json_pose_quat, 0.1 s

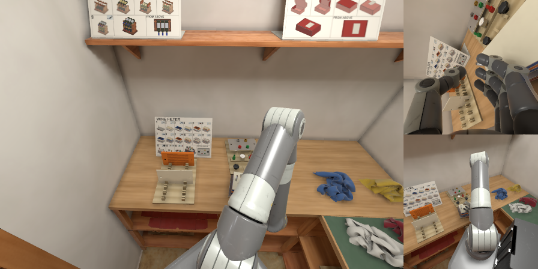R 319 -386 1049, 84 -36 -40, -47 -12 -88, 18, tips 0 -22 176, 30 19 178, 0 19 178, -30 19 178. Base. Head -35 41. Camera 9 109 1852, 62 -43 -66, -57 -82 0
{"arm": {"position": [0.319, -0.386, 1.049], "rotation": [0.230, -0.559, 0.622, -0.498], "gripper": 0.018, "thumb": [0.000, -0.022, 0.176], "index": [0.030, 0.019, 0.178], "middle": [0.000, 0.019, 0.178], "ring": [-0.030, 0.019, 0.178]}, "base": [0.000, 0.000, 0.000], "head": [-0.604, 0.720]}

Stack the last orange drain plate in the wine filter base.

{"arm": {"position": [0.362, -0.373, 1.075], "rotation": [0.232, -0.669, 0.521, -0.476]}}
